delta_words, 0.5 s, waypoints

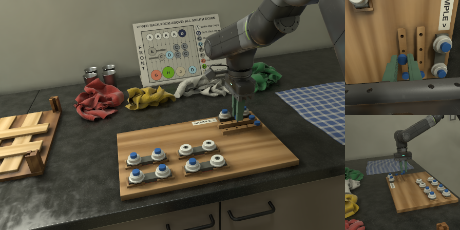R 168 434 775, 0 100 0, -20 0 98, 17. Base. Camera 1375, -4 48 88, 100 8 0

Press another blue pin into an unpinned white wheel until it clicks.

R left 66 up 1 near 126 tipaway 0 close 17 B500500500
